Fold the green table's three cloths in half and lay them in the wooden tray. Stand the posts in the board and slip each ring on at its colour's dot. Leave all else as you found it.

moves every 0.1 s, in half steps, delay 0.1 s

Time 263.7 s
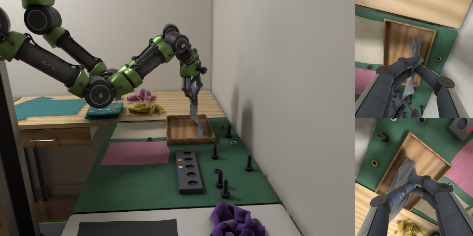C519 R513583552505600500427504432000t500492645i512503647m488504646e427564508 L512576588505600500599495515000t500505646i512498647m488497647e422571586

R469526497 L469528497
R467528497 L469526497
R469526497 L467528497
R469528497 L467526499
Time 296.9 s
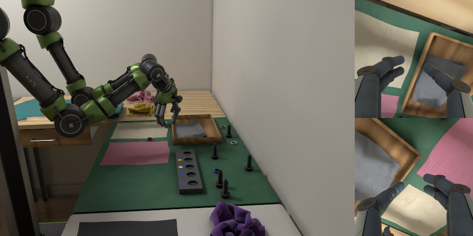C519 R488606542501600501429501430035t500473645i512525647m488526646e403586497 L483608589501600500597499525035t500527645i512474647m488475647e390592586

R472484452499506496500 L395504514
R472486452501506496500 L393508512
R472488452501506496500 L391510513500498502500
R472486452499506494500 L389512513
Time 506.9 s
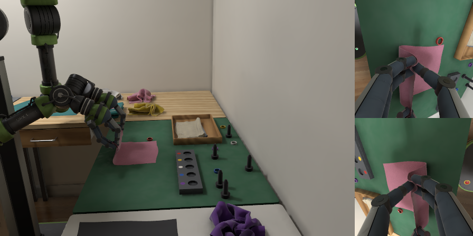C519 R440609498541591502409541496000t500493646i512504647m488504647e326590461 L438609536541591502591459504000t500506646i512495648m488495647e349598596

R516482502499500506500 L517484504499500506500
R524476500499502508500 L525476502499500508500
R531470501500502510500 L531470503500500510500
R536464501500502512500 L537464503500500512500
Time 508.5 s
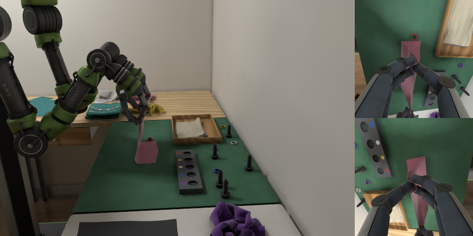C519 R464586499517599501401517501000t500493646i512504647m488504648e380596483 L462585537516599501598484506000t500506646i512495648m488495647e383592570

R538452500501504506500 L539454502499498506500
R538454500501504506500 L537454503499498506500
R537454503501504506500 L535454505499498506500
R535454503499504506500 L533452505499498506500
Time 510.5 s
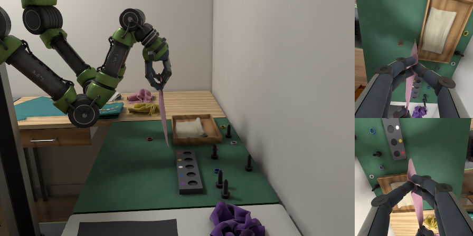C519 R482561515506600500400506503000t500493646i512504647m488504648e416578498 L480560553506600500599494513000t500506646i512495648m488495647e412576566

R501498559500496502500 L499500561500496502500
R499500559 L499500561500496502500
R499500557 L499500559500496502500
R498500555498498500500 L499500559500494502500
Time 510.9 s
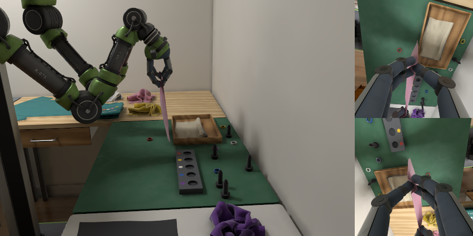C519 R482561525505600501400505501000t500493646i512504647m488504648e416576503 L480560563505600500599495515000t500506646i512495648m488495647e413577571

R498500555498496500500 L499500557
R500502555 L498502555500494500500
R498502555500496502500 L498502555500494500500
R498502553 L498502555500494500500
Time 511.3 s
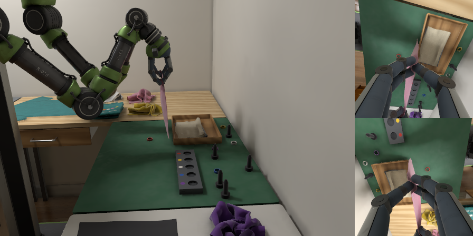C519 R482561535504600500400504499000t500493646i512504647m488504648e416574509 L481561573504600500598496518000t500506646i512495648m488495647e414577577

R498502553500496502500 L498502555500494502500
R499502549 L498502551500494502500
R499502545 L497502547
R498502539500498500500 L498500541500496500500
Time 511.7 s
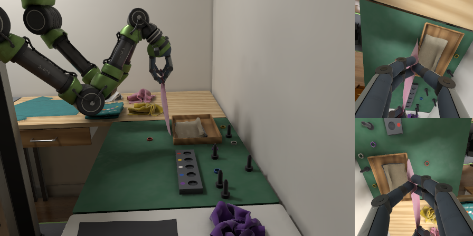C519 R482561543503600500400503497000t500493646i512504647m488504648e416572513 L481561581503600500598497520000t500506646i512495648m488495647e414577582

R499502531 L497500533500496500500
R497500523 L498500525
R498500514 L498500516
hold
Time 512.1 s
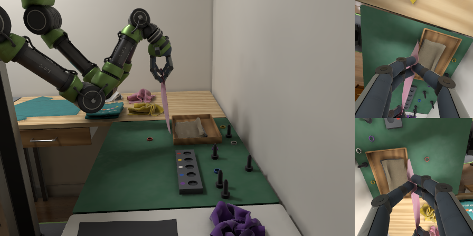C519 R482561548503600500400503496000t500493646i512504647m488504648e416571515 L481561586503600500598497522000t500506646i512495648m488495647e414578584

hold
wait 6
R498502498 L498502500
R500506498 L498504500
R500510498 L498510500
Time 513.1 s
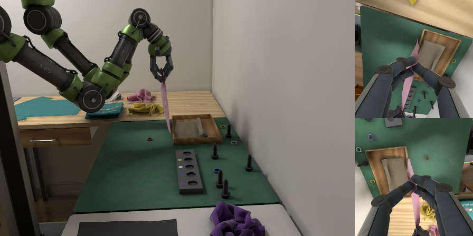C519 R482561548503600500400503496000t500493646i512504647m488504648e416570515 L481561586503600500598497522000t500506646i512495648m488495647e414578585

R502514498 L500514500
R506516497500500500500 L504516499500500502500
R510518497500500502500 L508518499
R514520498 L514520500
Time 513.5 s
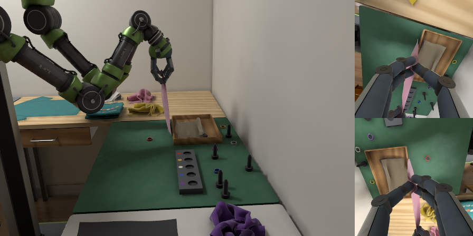C519 R483563549503600500400503496000t500493646i512504647m488504648e415571515 L481563587502600500598498522000t500506646i512495648m488495647e413578585

R518520497 L518520499
R522518499 L524516500500500500500
R528514498500500502500 L526514500500502502500
R530512497 L531510501
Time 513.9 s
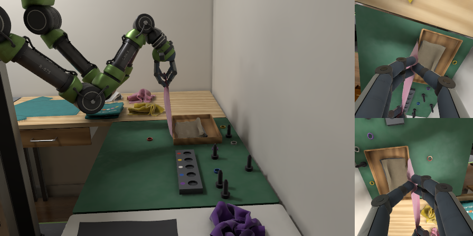C519 R486567549502600500400502496000t500493646i512504647m488504648e416571514 L485566587501600500598499521000t500506646i512495648m488495647e413579585

R532510497 L533510501
R532510499 L533510501
R532510499 L531510501500500500500
R532510499500500500500 L531508501
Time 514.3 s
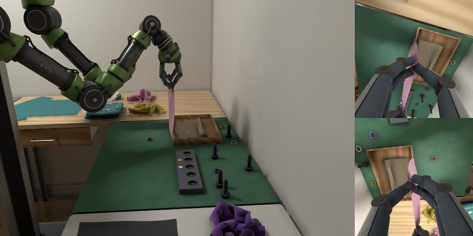C519 R492569549500600500400500495000t500493646i512504647m488504648e418569514 L491569587500600500598500520000t500506646i512495648m488495647e415577585

R532510497 L533508501
R532510497 L532510499
R532512497 L532512499
R532512499 L531512501
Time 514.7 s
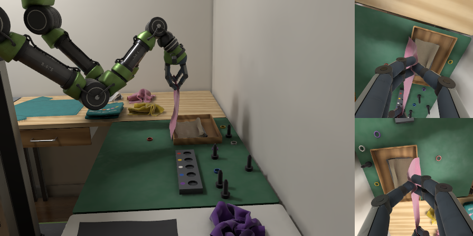C519 R498570549500600500400500495000t500493646i512504647m488504648e421567513 L496570587500600500598500520000t500506646i512495648m488495647e417575585

R532512499 L533510501
R532512499 L531510501
R532512497 L533512501
R532512497 L531512501
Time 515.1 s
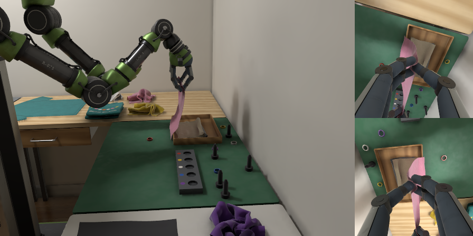C519 R502572549500600500400500495000t500493646i512504647m488504648e423565513 L501572587500600500598500520000t500506646i512495648m488495647e419574586

R532512497 L533512501
R532510499 L531510501
R532510499 L533510501
R532510499 L531510501
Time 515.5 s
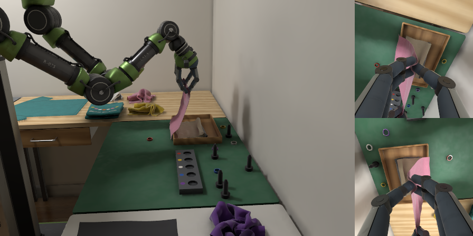C519 R509574550500600500400500495000t500493646i512504647m488504648e426562513 L507574588500600500598500520000t500506646i512495648m488495647e422571586

R532510499 L533510501
R532512497 L533510501
R532510497 L533510501
R532510497 L531510501
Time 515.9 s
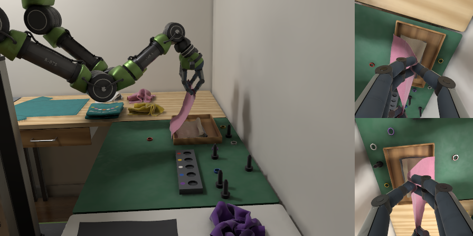C519 R514576550500600500400500495000t500493646i512504647m488504648e428559513 L513576588500600500598500520000t500506646i512495648m488495647e424569586

R532510499 L531508501
R532510499 L531508501
R532510499 L533508501
R532510499 L533510503
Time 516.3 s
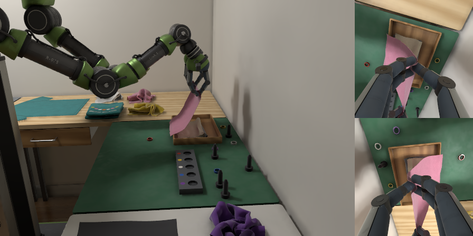C519 R519577550500600500400500495000t500493646i512504647m488504648e430556513 L517577588500600500598500520000t500506646i512495648m488495647e426567586

R532510499 L533510501
R530508497 L531510501
R526510498 L527508502
R524508496 L522506501
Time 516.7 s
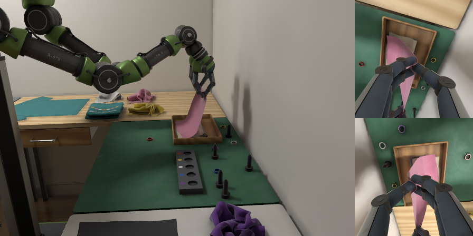C519 R525579550500600500400500495000t500493646i512504647m488504648e434551513 L523579588500600500598500520000t500506646i512495648m488495647e429563586

R518506497 L518506501
R514504498 L514504500
R508502497 L508502501
R504502497
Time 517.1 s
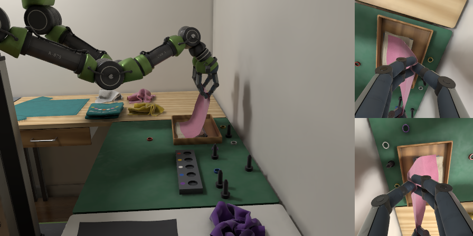C519 R528580551500600500400500495000t500493646i512504647m488504648e435549514 L526580589500600500598500520000t500506646i512495648m488495647e431561586

L500500500
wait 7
L500500500
L502500500
R499500496 L506500499
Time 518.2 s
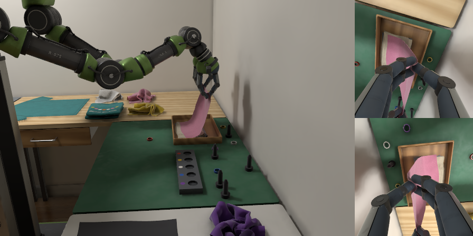C519 R528580551500600500400500495000t500493646i512504647m488504648e435549514 L527580589500600500598500520000t500506646i512495648m488495647e431561586

R501502496 L508500501
R503502495 L512500500
R504504497 L514502500
R506508497 L516508500
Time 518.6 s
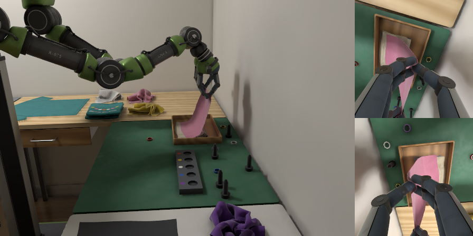C519 R529580550500600500400500495000t500493646i512504647m488504648e436548514 L529580589500600500598500520000t500506646i512495648m488495647e432559586

R510512497 L514512500
R514516498 L512516500
R516520498 L512518502
R516522498 L512520502
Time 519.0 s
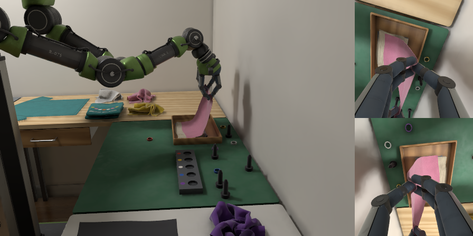C519 R530582551500600500400500495000t500493646i512504647m488504648e436547514 L531582589500600499598500520000t500506646i512495648m488495647e433558586

R516524498 L512522500
R516522498 L510522500
R516522498 L510522500
R514524496 L510522500
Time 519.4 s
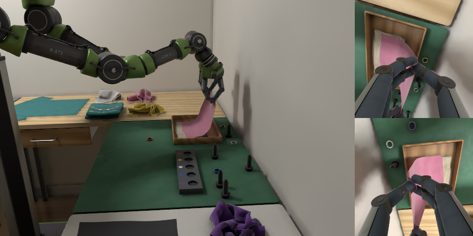C519 R534585551500600500400500495000t500493646i512504647m488504648e438544514 L533585589500600500598500520000t500506646i512495648m488495647e434557586

R514524496 L510524500
R512524496 L506524499
R508524497 L504526499
R503526495 L500526500
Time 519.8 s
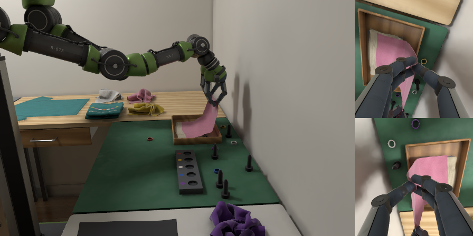C519 R536589551500600500400500495000t500493646i512504647m488504648e440540514 L535589589500600500598500520000t500506646i512495648m488495647e434556587

R501526496 L500526500
R497526496 L498526498
R495526497 L494526499
R489524496500500498500 L490524498
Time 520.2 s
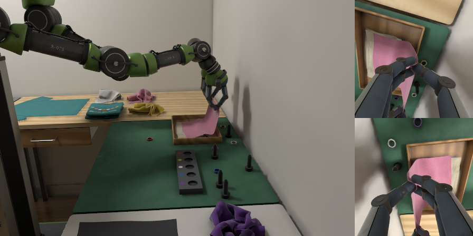C519 R537593551500600500400500495000t500493646i512504647m488504648e440538514 L536593589500600500598500520000t500506646i512495648m488495647e434557587

R485522494499500496500 L484520498501500496500
R477520495501500494500 L477518497501500494500
R471518494501500494500 L471518498501500494500
R469518495501500492500 L469516499501500494500
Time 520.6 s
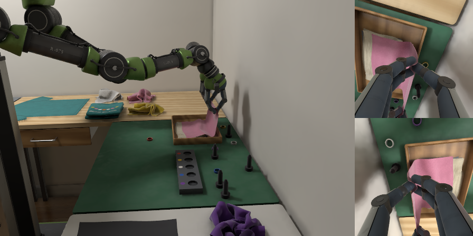C519 R535597551502600500400502495000t500493646i512504647m488504648e437546513 L534597589502600500598498520000t500506646i512495648m488495647e430562586

R467518495499500492500 L469516499501500492500
R467518495499500492500 L469518497501500492500
R467518495501500492500 L469518497500498490500
R469520495500500490500 L467518499500498490500
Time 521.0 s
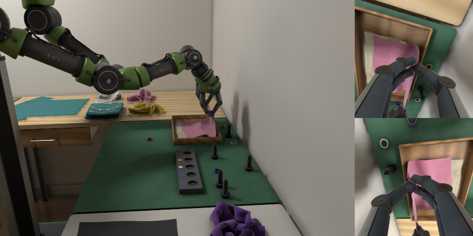C519 R531600551506600500400506495000t500493646i512504647m488504648e431556512 L529600589506600500598494520000t500506646i512495648m488495647e424569586

R469520497500500490500 L467520499500500490500
R469520497500500490500 L469520499500500490500
R471520496500502490500 L469520499502500490500
R471520496500502490500 L471518498502500490500
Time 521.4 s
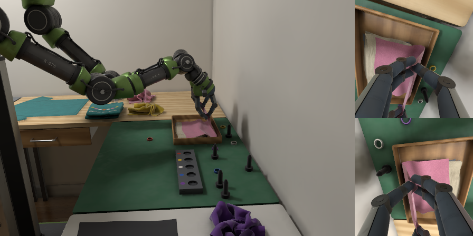C519 R527603550511599501401511495000t500493646i512504647m488504648e426563511 L525603589511599500597489520000t500506646i512495648m488495647e419574586

R473520496500500490500 L473518498500500490500
R475520496500500490500 L475518498500500490500
R475520496500500490500 L476520500501498492500
R477520495500500490500 L478520499501498492500
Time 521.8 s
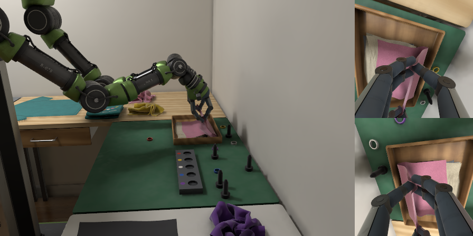C519 R523606550517599501402517496000t500493646i512504647m488504648e421569509 L521606588517599500597483520000t500506646i512495648m488495647e412579586

R477520495500500490500 L478520499500500490500
R479518495499500492500 L480518499500500490500
R481516497499500492500 L482516499501500492500
R485514496 L486512498501500494500
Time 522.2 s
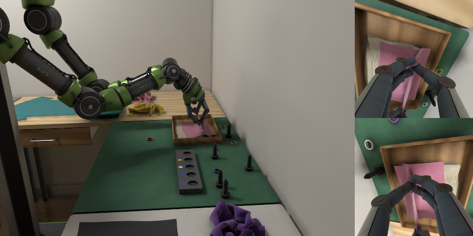C519 R520609550522598501403522496000t500493646i512504647m488504648e416574508 L518609588522598500596479520000t500506646i512495648m488495647e406583586

R490510498 L490508500
hold
R496504499500500498500 L494502501
hold
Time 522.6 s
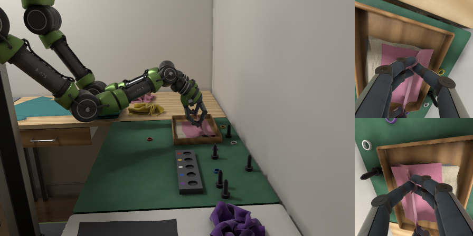C519 R518611550524597501403524496000t500493646i512504647m488504648e413576507 L517611588524597501595476520000t500506646i512495648m488495647e403585586

hold
R495500497
hold
hold
hold
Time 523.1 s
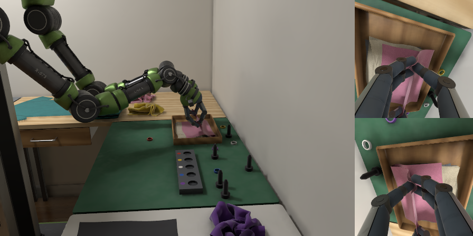C519 R518611550525597501403525495000t500493646i512504647m488504648e413577507 L516611588524597501595476520000t500506646i512495648m488495647e403585586

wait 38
R497502496
R495504497 L496502499
R493506497 L492504499
R490508498500500502500 L488508500
R488510498 L484510500500498502500
R485514496501500504500 L482512499
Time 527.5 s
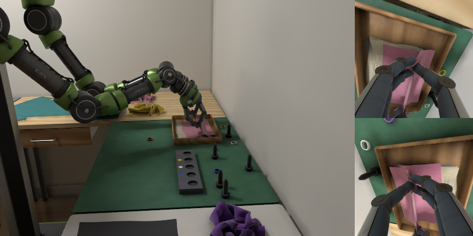C519 R518612550524597501403524495000t500493646i512504647m488504648e412577507 L516611588524597501595476520000t500506646i512495648m488495647e402586586

R485516496 L480514499501500504500
R485516496 L480516499
R485514496500500502500 L482514499501500504500
R485514496 L482514499
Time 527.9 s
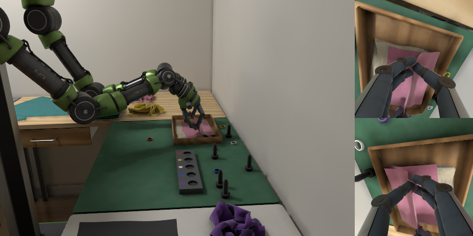C519 R516614550523597501403523495000t500493646i512504647m488504648e411578506 L513614588523597501595478520000t500506646i512495648m488495647e400587586

R485512496498500502500 L482512499
R485512496 L482512499500500502500
R486512498500500502500 L484510498
R488512498500500502500 L484510500500500502500
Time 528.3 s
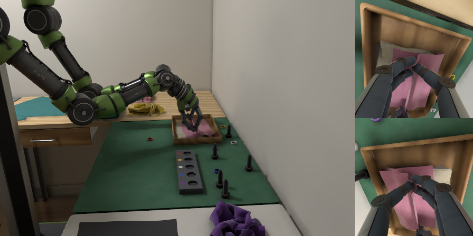C519 R514616550522598501402522495000t500493646i512504647m488504648e410579506 L511616588521598501596479520000t500506646i512495648m488495647e398588586

R488512498 L486510500
R489510496500502502500 L488510500
R491508495 L490508500
R493506497 L492504499
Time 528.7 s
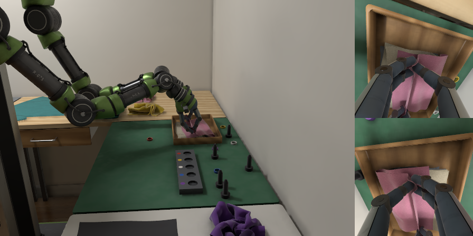C519 R512618550521598501402521496000t500493646i512504647m488504648e409580505 L508618588520598501596480520000t500506646i512495648m488495647e396589586

L494502499
R495502497
hold
hold
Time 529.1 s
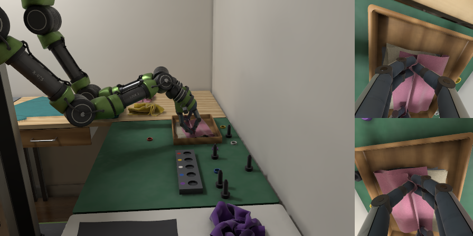C519 R511618550520598501402520496000t500493646i512504647m488504648e409580505 L508618588520598501596480520000t500506646i512495648m488495647e396589586

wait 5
Rt500514493i500488494m500488494 Lm500510495
Rt500508495i500495496m500494496 Lt500493496i500507496m500504497
Rt500496498i500506498m500506498 Lt500505499i500495498m500494499
Rt500488500i500514500m500514499 Lt500514500i500486499m500487500
Rt500486501i500515501m500515500 Lt500515500i500485499m500486500
Ri500512501 Lt500511501
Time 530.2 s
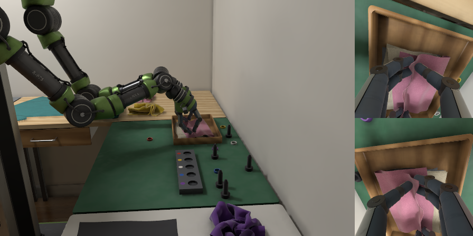C519 R511618549520598501402520496009t500486645i512512646m488512646e409580505 L508618588520598501596480520008t500513645i512488647m488488646e396589586

Rt500496500i500505500m500505500 Li500495500m500495500
Rm500501500 L498498498500500502500t500501500i500499500
hold
hold
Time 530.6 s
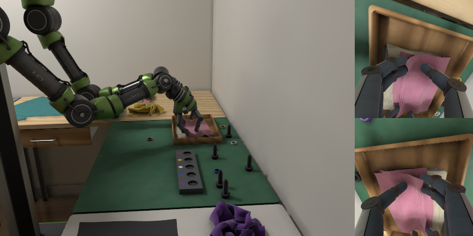C519 R511618549520598501402520496023t500479645i512519647m488520647e409580505 L508618588520598501596481520023t500520645i512480646m488481646e396589586

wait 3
L498498498
R496496499 L496496499
R494494499 L494494499
R492492499 L491494497
R490492500 L490492498
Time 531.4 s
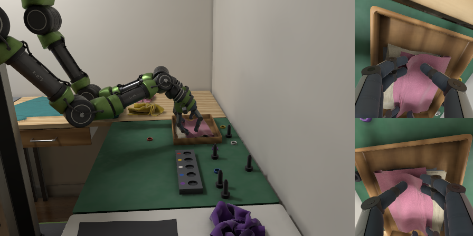C519 R511618549520598501402520496023t500480645i512519647m488519647e408580505 L507618588519598501596481520023t500520645i512481646m488481646e396589586

R488490498 L488490498
R486488498 L486488498
R486486498 L486486498
R486484498500498502500 L486482498
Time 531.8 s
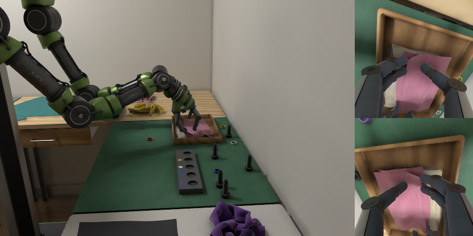C519 R509616549520598501402520496023t500480645i512519647m488519647e407581505 L505616588519598501596481520023t500520645i512481646m488481646e394590586

R486482498 L486482498
R484480498 L486480498
R484478498498500502500 L486478498500500502500
R484476498 L486476498
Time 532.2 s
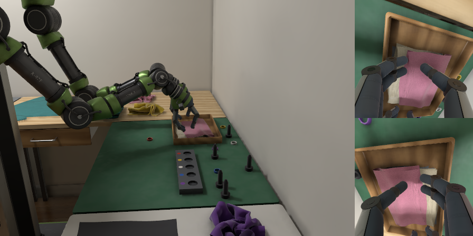C519 R507614549519598501402519495023t500480645i512519647m488519647e406582505 L503614588519598501596481520023t500520645i512481646m488481646e394590586

R484474498 L486474498
R482472499500500502500 L486472498500500502500
R479470497501500504500 L484470498501500504500
R479464497501500504500 L484464498499500504500
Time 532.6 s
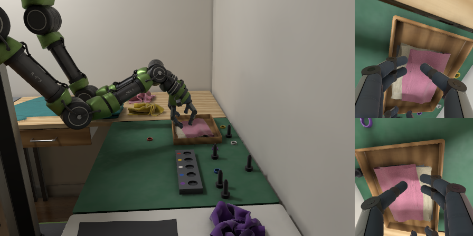C519 R504609549518598501402518495023t500480645i512519647m488519647e406582505 L501609587518598501596482520023t500520645i512481646m488480646e394590586

R479460497501500506500 L482460499499500506500
R478456499499500506500 L482456499499500506500
R478454499499500506500 L482454499501500506500
R477456497499500506500 L484454498501500506500
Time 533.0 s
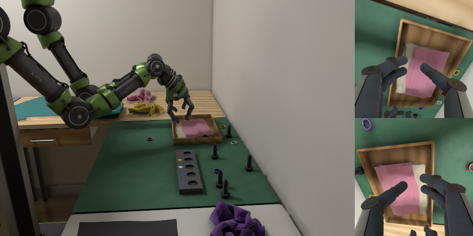C519 R501604549515599501401515495023t500480645i512519647m488519647e406582505 L499604587515599500597485520023t500520645i512481646m488480646e395589586

R479460497 L484458498501500506500
R484468498501500504500 L488468498
R488478498 L490478498
R492486499
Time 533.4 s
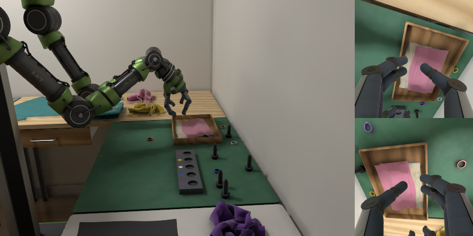C519 R498598549513599501401513495023t500480645i512519647m488519647e407581506 L496598587513599501597488520023t500520645i512481646m488480646e397588586

R496492499 L498492498
hold
hold
hold
hold
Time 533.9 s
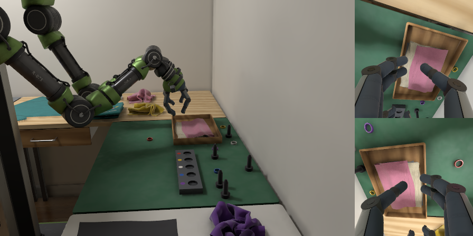C519 R498597549512599501401512495023t500480645i512519647m488519647e407581506 L496597587512599501597488520023t500520645i512481646m488480646e398588586

hold
L496498499
R497498496 L495496497
hold
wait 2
